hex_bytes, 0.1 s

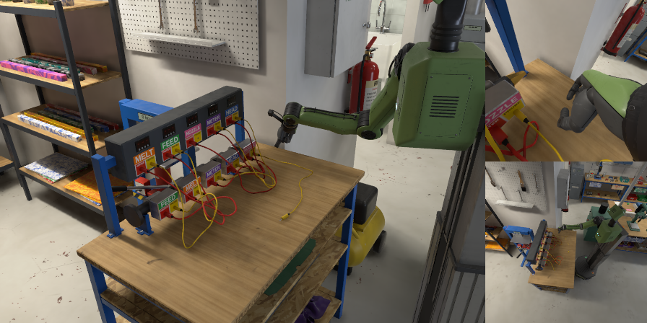R 124 749 1534, -35 94 2, 33 11 94, 11, tips 18 29 106, 18 65 107, 7 43 74, -10 40 66. Base. Camera 855, -2 47 88, 100 3 0

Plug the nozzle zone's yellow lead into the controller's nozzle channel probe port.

78877E7BC8048376E4E31800800800800800800800800800800800800800800800
